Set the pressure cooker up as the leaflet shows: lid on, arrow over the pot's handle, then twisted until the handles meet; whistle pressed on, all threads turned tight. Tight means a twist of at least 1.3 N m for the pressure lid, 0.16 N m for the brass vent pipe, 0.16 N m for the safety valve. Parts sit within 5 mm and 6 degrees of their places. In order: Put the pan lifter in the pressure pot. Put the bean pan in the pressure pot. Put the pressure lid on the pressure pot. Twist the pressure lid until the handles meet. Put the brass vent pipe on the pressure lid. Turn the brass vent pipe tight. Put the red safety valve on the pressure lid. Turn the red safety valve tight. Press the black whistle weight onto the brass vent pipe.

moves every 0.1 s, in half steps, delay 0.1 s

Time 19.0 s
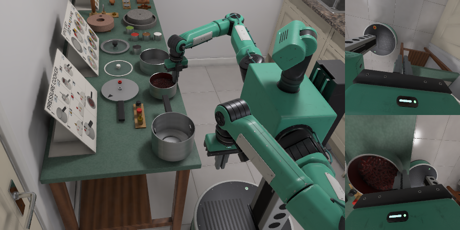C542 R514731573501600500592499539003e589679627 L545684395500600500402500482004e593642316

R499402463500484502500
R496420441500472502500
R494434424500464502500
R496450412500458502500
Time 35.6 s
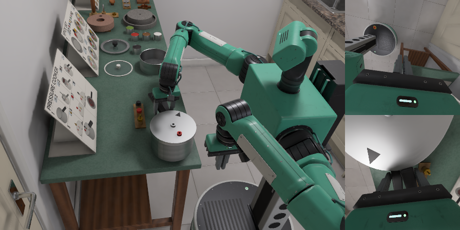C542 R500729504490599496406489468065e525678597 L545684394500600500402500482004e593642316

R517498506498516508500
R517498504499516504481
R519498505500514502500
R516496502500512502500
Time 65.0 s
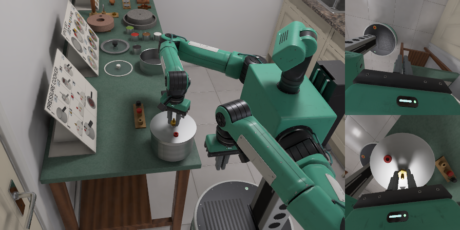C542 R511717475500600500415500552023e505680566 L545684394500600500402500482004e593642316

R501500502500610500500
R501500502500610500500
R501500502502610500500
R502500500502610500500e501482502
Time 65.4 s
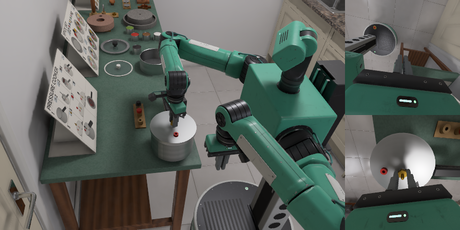C542 R511717475500600500480500598023e506677566 L545684394500600500402500482004e593642316

R502500500501610502500
R502500500501608502500
R502500500502610500500
R502500500500612500500
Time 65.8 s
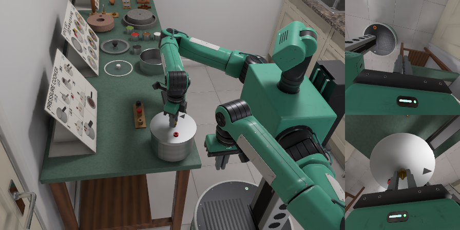C542 R511717475500600500558500582023e506674567 L545684394500600500402500482004e593642316

R502500500502610500500e502482500
R502500500502610500500
R502500500501612502500
R502500500501610502500
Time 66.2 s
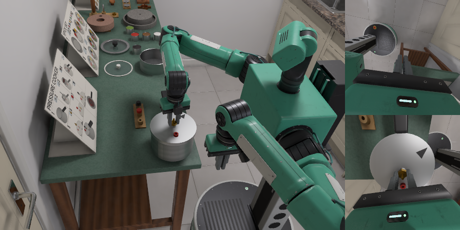C542 R511717475500600500599500513023e507670567 L545684394500600500402500482004e593642316

R502500500502610500500e502482499
R502500500500608500500
R502500500502608500500
R500500500502610500500
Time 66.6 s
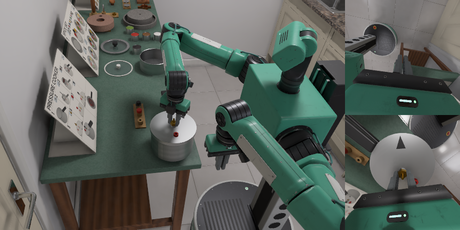C542 R512717475500600500577500437023e508667568 L545684394500600500402500482004e593642316

R500500500501610502500e504476501
R500500500501610502500
R500500502502610500500
R500500502502612500500
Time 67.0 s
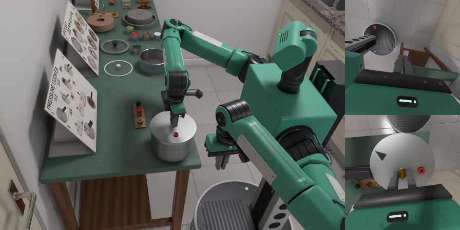C542 R512717475500600500507500400023e509663568 L545684394500600500402500482004e593642316

R500500502501612502500
R500500502501606502500e505478497
R500500502502586500500
R500500502502564500500
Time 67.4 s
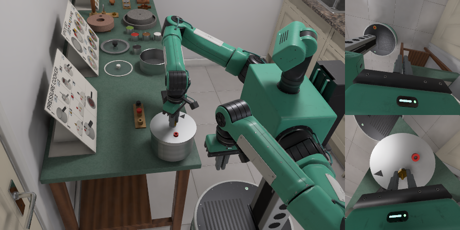C542 R512718475500600499437500422023e510659568 L545684394500600500402500482004e593642316

R500498502502536500500
hold
hold
R501498502500502500523
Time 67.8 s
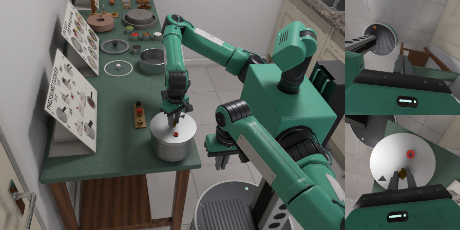C542 R512718475500600500426500433023e510658568 L545684394500600500402500482004e593642316

hold
hold
hold
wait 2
R501484502
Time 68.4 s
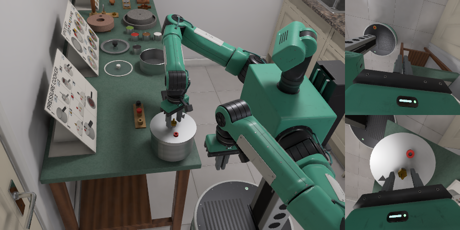C542 R511717475500600500425500433046e510658568 L545684394500600500402500482004e593642316

R500464502
R500430502
R499410504500496500500
R490418516500480500500
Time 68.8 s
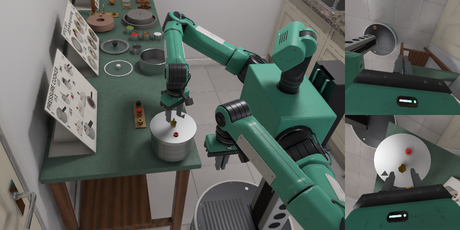C542 R511704475500600500426500433046e512652568 L545684394500600500402500482004e593642316

R476448531500460500500
R457496549500438500500e511526540
R447536563500422500500e510548550
R443554568498414500500e513560555
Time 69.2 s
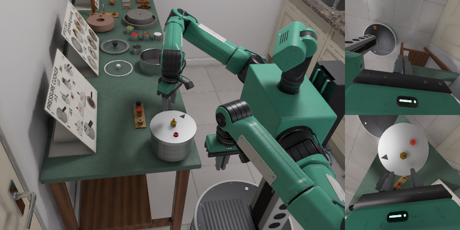C542 R503702485500600500461500408046e515657576 L545684394500600500402500482004e593642316

R443554568498414500500
R443554568500412502500
R444554564500414502500
R444554566500412500500
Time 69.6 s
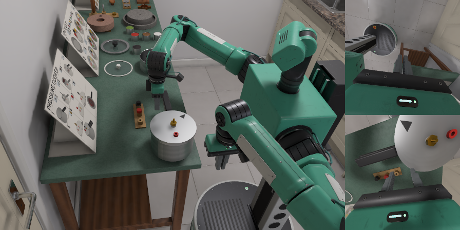C542 R490714499500600500524500403046e519669587 L545684394500600500402500482004e593642316

R444554566500412500500e520536534
R444552564500416502500e521530532
R447552563500418502500e518526525
R456544553500428502500
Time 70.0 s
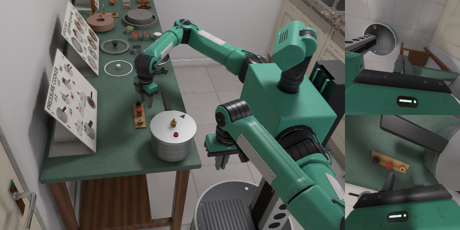C542 R478726513500600500576500436046e523676594 L545684394500600500402500482004e593642316

R464532543500442500500
R474520529500460500500
R485514517500476500500
R496506507500490502500
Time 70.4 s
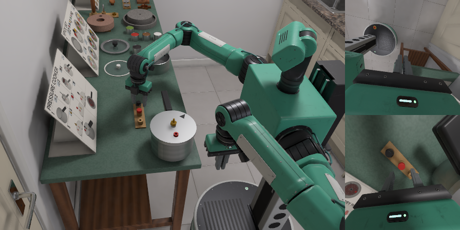C542 R472731520500600500593500463046e525679596 L545684394500600500402500482004e593642316

hold
hold
R502498500500500500500
hold
R502500500
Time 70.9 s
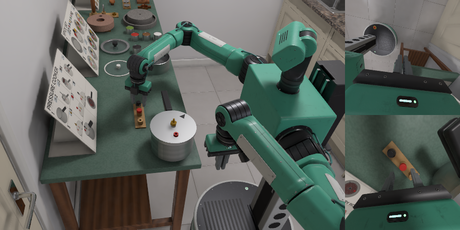C542 R471732520500600500593500464046e525679596 L545684394500600500402500482004e593642316

R502512499
R504528499
R504536499
R504536501
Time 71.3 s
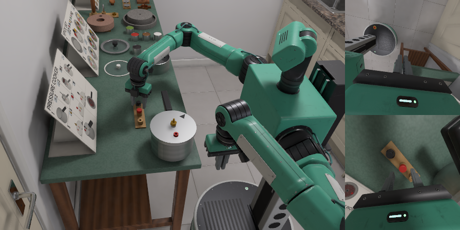C542 R472737520500600500593500464046e525681596 L545684394500600500402500482004e593642316

R502532500
R502526500
R502514500
hold
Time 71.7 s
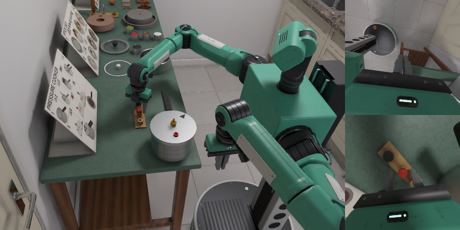C542 R472743520500600500593500464046e525683596 L545684394500600500402500482004e593642316

hold
hold
R502498499500500500475
hold
R502498500
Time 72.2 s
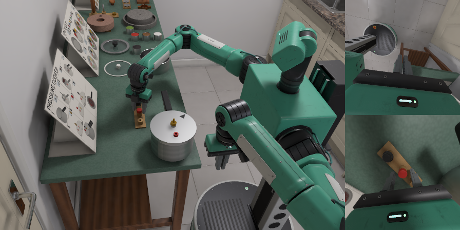C542 R472743520500600500593500464025e525683596 L545684394500600500402500482004e593642316

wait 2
R502498500500500500495
R502490500
R502476500
R503452497500496500500
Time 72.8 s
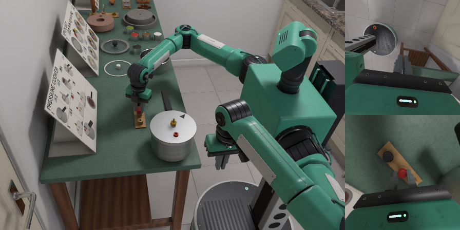C542 R472741520500600500593500464024e525683596 L545684394500600500402500482004e593642316

R506424493500492500500
R518412478500478500500e492464490
R535414453500454500500e485458480
R550422432500434500500e475464467
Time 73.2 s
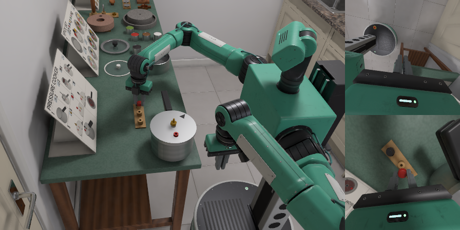C542 R474726517500600500597500476024e524676594 L545684394500600500402500482004e593642316

R559432422500422500500
R562436419499418498500
R562436417499416498500
R562436417498414500500
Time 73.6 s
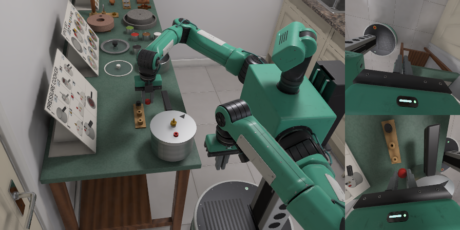C542 R486711500500600500594500533024e517670585 L545684394500600500402500482004e593642316

R562436417500414500500e465466435
R565442415500414500500e465466427
R562450417500416498500e466474423
R559480420499416498500e467494426
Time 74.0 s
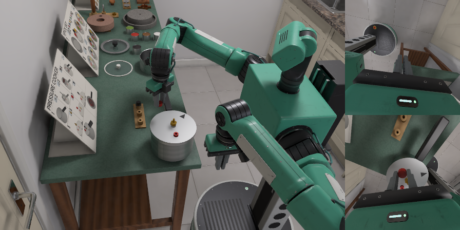C542 R499699482499600500556500583024e509663569 L545684394500600500402500482004e593642316

R556520426498418500500e469514428
R551546437498426500500e471532435
R544550449498438500500e477534445
R533540461498454500500e484526459
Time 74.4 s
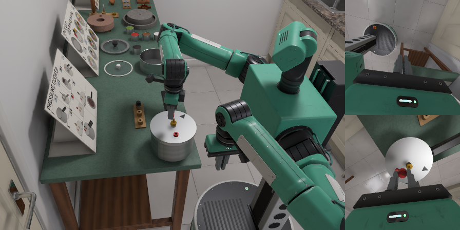C542 R510704466500600500501500600024e503667556 L545684394500600500402500482004e593642316

R522526477500472500500
R513512489500484500500
hold
R501500502
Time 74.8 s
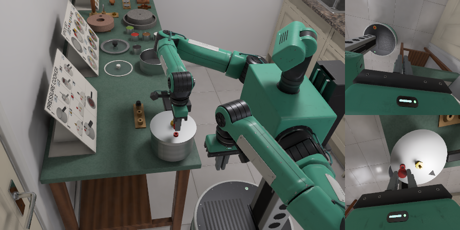C542 R514709461500600500481500598024e502669551 L545684394500600500402500482004e593642316

hold
hold
hold
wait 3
R501520504
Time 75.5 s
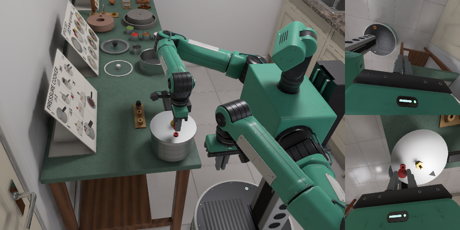C542 R514709461500600500481500598024e502669552 L545684394500600500402500482004e593642316

R500538506
R501534504
R501518502
R504510501
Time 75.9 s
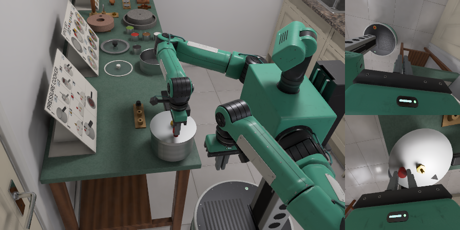C542 R514715462500600500482500598024e502673553 L545684394500600500402500482004e593642316

R503508503
hold
hold
R500500502500546500500
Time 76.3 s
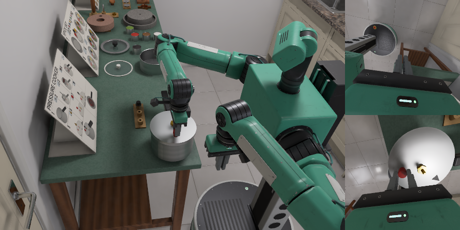C542 R514716461500600500481500598024e502674553 L545684394500600500402500482004e593642316

R500500502500594500500
R500500502500614500500e503482505
R499500504500614500500
R501500504502614500500
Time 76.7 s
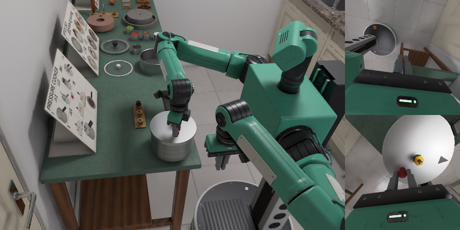C542 R514716461500600500553500585024e502671553 L545684394500600500402500482004e593642316

R501500504502614500500
R501500504502614500500e504478501
R501500504502614500500
R501500504502614500500
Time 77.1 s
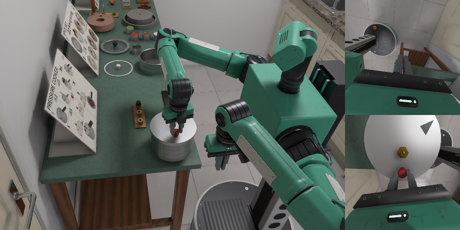C542 R514716461500600499599500517024e503667554 L545684394500600500402500482004e593642316

R501500504502614500500
R501500504502614500500e504478499
R503500505502614500500
R503500505502614500500
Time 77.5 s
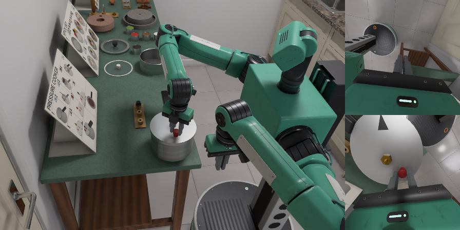C542 R514716461500600499578500438024e504662554 L545684394500600500402500482004e593642316

R503500505502612499500e506474500
R503500505502612499500
R503500505502614499500
R503500505502614500500
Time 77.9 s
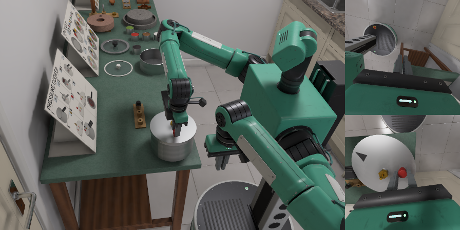C542 R514716461500600499507499400024e505657554 L545684394500600500402500482004e593642316

R503500505502614500500
R503500503502612499500e508472494
R503500503502600499512
R503500503502562499500
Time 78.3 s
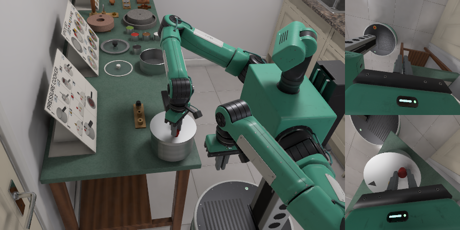C542 R514717462500600499433499426033e507651554 L545684394500600500402500482004e593642316

R501498502
hold
R501498502500492500500
R501498502500454500500
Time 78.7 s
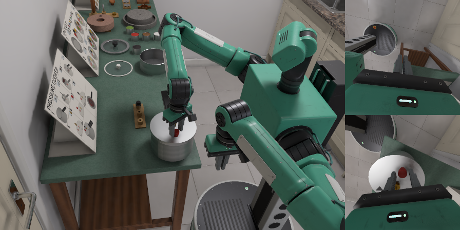C542 R514717462500600500427500431036e507651554 L545684394500600500402500482004e593642316

R502498500500412500500
R502500500498390500500
R501500502498386500500e492528500
R503498503498388500500
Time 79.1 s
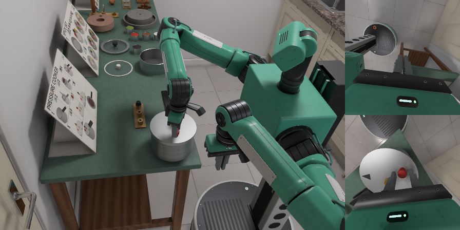C542 R514717462500600500492500400036e505656554 L545684394500600500402500482004e593642316

R503498503498388501500
R501500502500388502500
R501498502500388500500e494520499
R502500500500388498500
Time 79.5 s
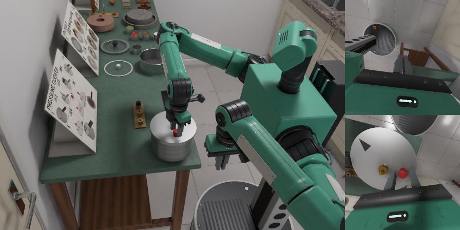C542 R514717462500600500569500428036e504661554 L545684394500600500402500482004e593642316

R502498500498388500500
R501500502498386500500
R501498502498386500500e496522499
R501498502498388500500
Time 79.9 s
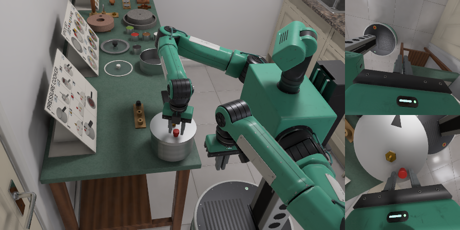C542 R514717462500600500600500503036e503666554 L545684394500600500402500482004e593642316

R502498500498388500500
R501500502500386500500e497518497
R501500502500388500500
R503498503498388500500
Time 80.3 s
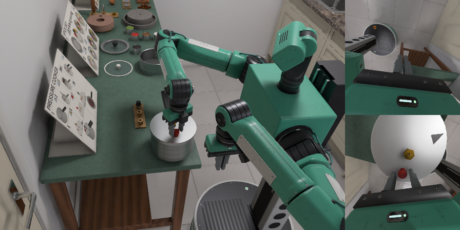C542 R514717462500600500565500576036e502670553 L545684394500600500402500482004e593642316

R504498501498388500500
R501500502500388500500e497516495
R501500502500386500500
R502498500500386500500
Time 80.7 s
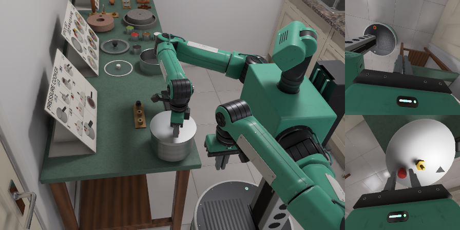C542 R514717462500600500487500599036e502674553 L545684394500600500402500482004e593642316

R502498500498388500500
R501498502498388500500e499514496
R501500502500392500500
R501500502500422500500
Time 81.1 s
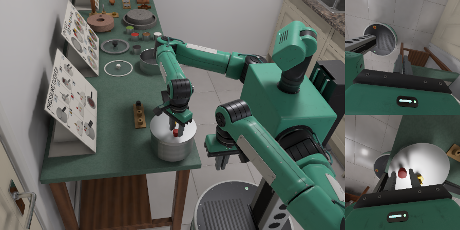C542 R514717462500600500419500558036e501677552 L545684394500600500402500482004e593641316

R501498502500456500500
R501498502500480500500
hold
hold
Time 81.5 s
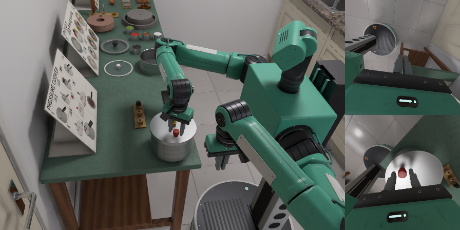C542 R514717462500600500408500540036e501678552 L545684394500600500402500482004e593642316

R501498502500502500484
hold
hold
hold
R501498502500500502495
